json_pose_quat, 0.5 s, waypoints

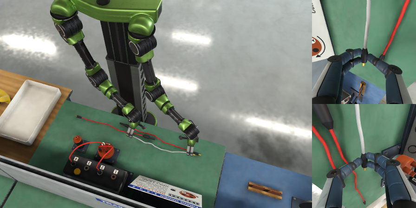R 335 200 63, 43 -16 -89, 90 -5 44, 8, tips 0 -12 143, 12 13 146, -12 13 146. L 344 627 78, 44 12 -89, -90 1 -44, 10, tips 0 14 144, 12 -13 146, -12 -12 146. Base. Camera 1087 631 1852, -50 -16 -85, -31 95 0
{"right": {"position": [0.335, 0.200, 0.063], "rotation": [0.208, 0.718, 0.656, 0.109], "gripper": 0.008, "thumb": [0.000, -0.012, 0.143], "index": [0.012, 0.013, 0.146], "middle": [-0.012, 0.013, 0.146]}, "left": {"position": [0.344, 0.627, 0.078], "rotation": [0.202, -0.696, 0.679, -0.116], "gripper": 0.010, "thumb": [0.000, 0.014, 0.144], "index": [0.012, -0.013, 0.146], "middle": [-0.012, -0.012, 0.146]}, "base": [0.000, 0.000, 0.000]}

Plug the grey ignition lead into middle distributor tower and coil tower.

{"right": {"position": [0.353, 0.158, 0.112], "rotation": [0.172, 0.766, 0.573, 0.236], "gripper": 0.000, "thumb": [0.000, 0.010, 0.132], "index": [0.012, -0.008, 0.136], "middle": [-0.012, -0.007, 0.137]}, "left": {"position": [0.367, 0.563, 0.113], "rotation": [0.183, -0.736, 0.603, -0.246], "gripper": 0.000, "thumb": [0.000, -0.001, 0.137], "index": [0.012, 0.002, 0.140], "middle": [-0.012, 0.003, 0.140]}}
